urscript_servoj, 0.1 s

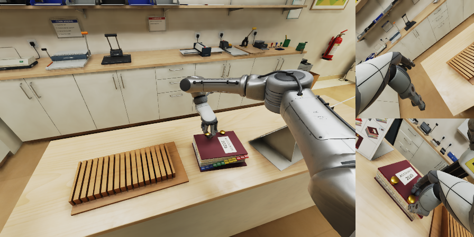R joints 83 46 -85 77 116 -108 -147, 628 -268 87, 0 2 -100, -97 -23 0, 32, tips 15 26 134, 25 75 135, 7 75 135, -11 43 71. L joints -1 85 46 129 92 -99 35, 429 501 377, 0 0 -100, -100 -1 0, 104, tips 9 10 133, 25 -112 135, 6 -113 135, -11 -113 131. Torso joints 734. Base. Head -12 38. Camera 140 -16 586, 77 -17 -62, -21 -98 0
servoj([1.4457, 0.8063, -1.4920, 1.3386, 2.0269, -1.8779, -2.5645]) # right
rq_move(175) # right
set_thumb([0.015, 0.026, 0.134]) # right
set_index([0.025, 0.075, 0.135]) # right
set_middle([0.007, 0.075, 0.135]) # right
set_ring([-0.011, 0.043, 0.071]) # right
servoj([-0.0115, 1.4758, 0.7987, 2.2473, 1.5984, -1.7268, 0.6176]) # left
rq_move(0) # left
set_thumb([0.009, 0.010, 0.133]) # left
set_index([0.025, -0.112, 0.135]) # left
set_middle([0.006, -0.113, 0.135]) # left
set_ring([-0.011, -0.113, 0.131]) # left
set_torso([0.734])
set_base([0.000, 0.000, 0.0000])
set_head([-0.2108, 0.6616])

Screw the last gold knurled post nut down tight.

servoj([1.4621, 0.7900, -1.5425, 1.4000, 1.9391, -1.8845, -2.6997]) # right
rq_move(176) # right
set_thumb([0.015, 0.027, 0.134]) # right
set_ring([-0.011, 0.044, 0.071]) # right
servoj([-0.0105, 1.4770, 0.7981, 2.2468, 1.5997, -1.7262, 0.6183]) # left
set_base([0.000, 0.000, -0.0002])
set_head([-0.2118, 0.6616])
